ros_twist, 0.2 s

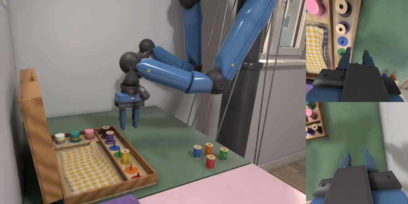R 409 -209 147, 46 0 -89, 0 -100 0, 38. L 509 72 87, 0 0 -100, -100 0 0, 37. Base. Camera 814 795 410, -46 -84 -29, -88 47 5

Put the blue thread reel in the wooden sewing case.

right_twist: {linear: {x: 0.000, y: 0.000, z: 0.000}, angular: {x: 0.00, y: 0.00, z: 0.00}}
right_gripper: {position: 0.038}
left_twist: {linear: {x: -0.137, y: 0.120, z: 0.005}, angular: {x: 0.00, y: 0.00, z: 0.00}}
left_gripper: {position: 0.037}
cmd_vel: {linear: {x: 0.000, y: 0.000}, angular: {z: 0.00}}
